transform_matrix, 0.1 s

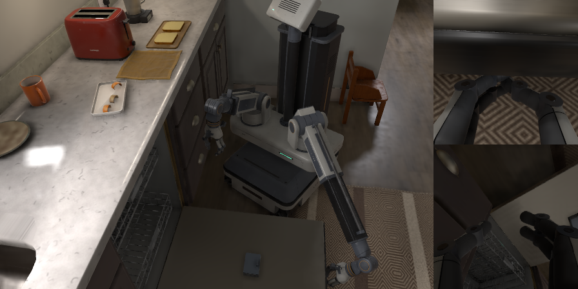R 448 -107 528, 10 -3 -99, -5 100 -3, 39, tips 0 -28 145, 12 27 146, -12 27 146. L 450 555 78, 33 -56 -76, -86 -51 0, 0, tips 0 2 141, 12 -2 145, -12 -1 145. Camera 1281 789 1682, -51 -53 -68, -67 74 -7
right matrix: -0.993 -0.052 0.105 0.448 -0.055 0.998 -0.027 -0.107 -0.103 -0.032 -0.994 0.528; gripper: 0.039; thumb: 0.000 -0.028 0.145; index: 0.012 0.027 0.146; middle: -0.012 0.027 0.146
left matrix: 0.389 -0.861 0.328 0.450 -0.656 -0.509 -0.557 0.555 0.646 0.001 -0.763 0.078; gripper: 0.000; thumb: 0.000 0.002 0.141; index: 0.012 -0.002 0.145; middle: -0.012 -0.001 0.145

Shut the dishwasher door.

right thumb: 0.000 -0.029 0.145; index: 0.012 0.028 0.146; middle: -0.012 0.028 0.146
left matrix: 0.389 -0.861 0.328 0.450 -0.656 -0.509 -0.557 0.554 0.646 0.001 -0.763 0.081; thumb: 0.000 0.008 0.143; index: 0.012 -0.005 0.147; middle: -0.012 -0.005 0.147
